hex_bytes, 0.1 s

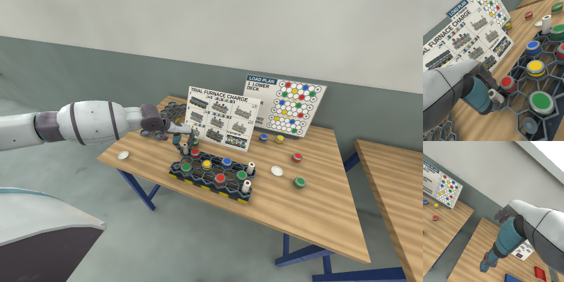R 769 55 179, 0 100 0, 34 0 94, 119, tips 21 -14 152, 30 130 154, 6 130 155. L -139 579 524, 0 100 -2, -76 -2 -65, 30, tips 21 -31 153, 34 -81 155, 9 -82 155. Base. Head 20 46. Camera 675, 0 72 69, 100 0 0

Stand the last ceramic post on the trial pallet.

800800800800800800000800800800800800800800800800800800800800800800AE780080080080180C804800800800800800800800800
